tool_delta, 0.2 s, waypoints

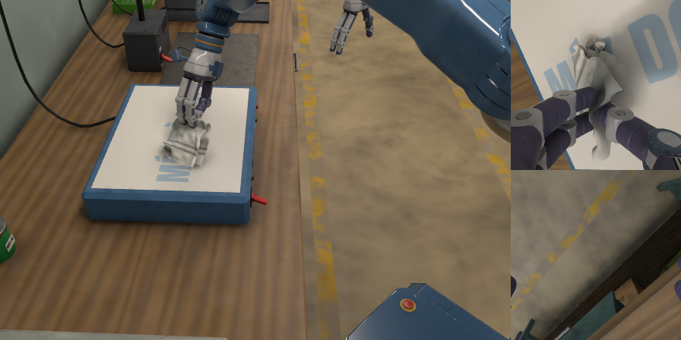R 279 607 1278, 0 100 0, -73 0 -68, 126, tips 0 -75 146, 12 74 147, -12 74 147. L -132 594 865, -25 88 -41, 46 48 75, 0, tips 0 6 147, 12 -6 147, -12 -6 148. Camera 1549, 1 65 76, 100 -1 0

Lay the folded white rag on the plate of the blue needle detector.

R500500500500500500500 L500529510500500500500t500492497i500506497m500507497
